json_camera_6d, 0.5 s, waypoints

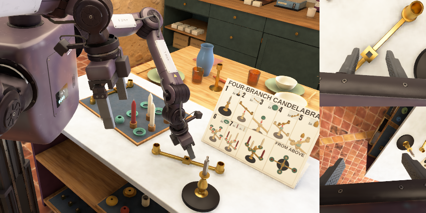R -95 3 695, 13 86 50, 13 -51 85, 110. L 116 178 1264, 32 73 60, 33 51 -79, 51. Base. Camera 866, 6 -85 -52
{"right": {"position": [-0.095, 0.003, 0.695], "rotation": [-0.983, 0.050, 0.179, 0.129, -0.511, 0.850], "gripper": 0.110}, "left": {"position": [0.116, 0.178, 1.264], "rotation": [0.887, -0.455, 0.077, 0.331, 0.512, -0.793], "gripper": 0.051}, "base": [0.000, 0.000, 0.000]}

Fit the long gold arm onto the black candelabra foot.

{"right": {"position": [-0.094, 0.003, 0.695], "rotation": [-0.983, 0.050, 0.179, 0.129, -0.510, 0.851], "gripper": 0.110}, "left": {"position": [0.114, 0.182, 1.272], "rotation": [0.984, 0.040, -0.172, -0.168, 0.506, -0.846], "gripper": 0.051}, "base": [0.000, 0.000, 0.000]}
